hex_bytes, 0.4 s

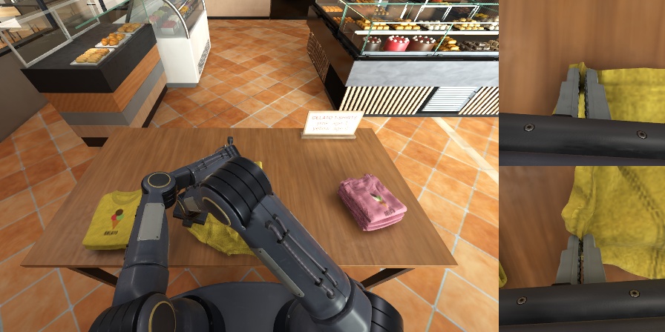R -228 728 354, -27 95 16, 95 29 -14, 3. L -116 770 690, -19 82 54, 97 23 0, 6. Base. Head 0 49. Camera 1591, 0 75 66, 100 0 0

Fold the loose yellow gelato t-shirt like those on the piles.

800800800800800800FF981583C7E382D7FD818FE2800800800800800
